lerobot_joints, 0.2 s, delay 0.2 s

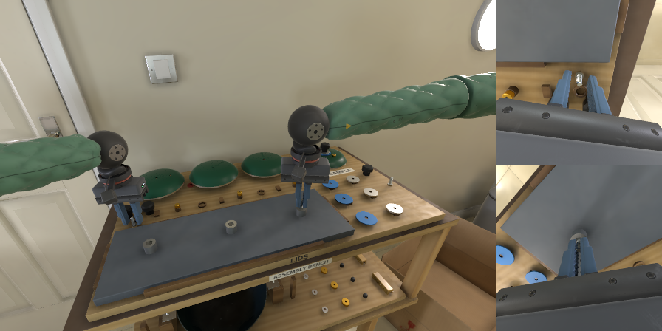R joints 106 40 -99 124 -80 84 -73, 611 -69 81, 0 0 -100, 42 91 0, 6. L joints 118 59 -122 109 101 -79 32, 735 372 46, 0 0 -100, 22 97 0, 26. Torso joints 473. Base. Camera 182 187 455, 85 -23 -47, -28 -96 -4
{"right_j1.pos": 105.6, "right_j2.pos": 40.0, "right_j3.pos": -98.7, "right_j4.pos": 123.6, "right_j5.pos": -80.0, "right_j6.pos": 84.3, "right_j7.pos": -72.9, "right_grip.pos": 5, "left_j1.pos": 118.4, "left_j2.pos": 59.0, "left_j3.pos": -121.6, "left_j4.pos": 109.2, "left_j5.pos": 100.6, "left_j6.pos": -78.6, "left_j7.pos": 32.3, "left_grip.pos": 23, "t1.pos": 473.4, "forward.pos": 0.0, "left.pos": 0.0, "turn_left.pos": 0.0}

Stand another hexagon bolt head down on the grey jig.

{"right_j1.pos": 105.7, "right_j2.pos": 40.0, "right_j3.pos": -98.7, "right_j4.pos": 123.6, "right_j5.pos": -79.9, "right_j6.pos": 84.4, "right_j7.pos": -72.9, "right_grip.pos": 22, "left_j1.pos": 118.4, "left_j2.pos": 59.1, "left_j3.pos": -121.6, "left_j4.pos": 109.2, "left_j5.pos": 100.6, "left_j6.pos": -78.7, "left_j7.pos": 32.2, "left_grip.pos": 0, "t1.pos": 473.4, "forward.pos": 0.0, "left.pos": 0.0, "turn_left.pos": 0.0}
